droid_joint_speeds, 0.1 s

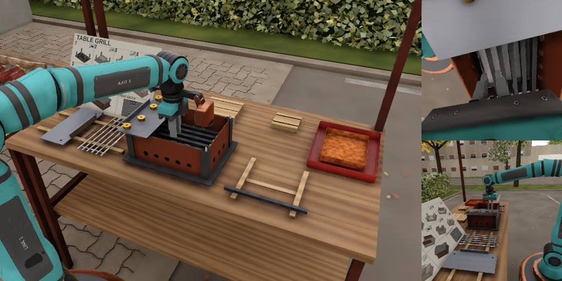R joints 0 -8 109 0 78 74, 573 -1 126, 0 0 -100, 96 27 0, 17. Base. Camera -106 -711 796, 62 52 -59, 64 -77 0

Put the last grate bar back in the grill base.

[0.41, 0.03, -0.14, 0.00, 0.10, -0.40, 0.81, 0.000, 0.000, 0.00]
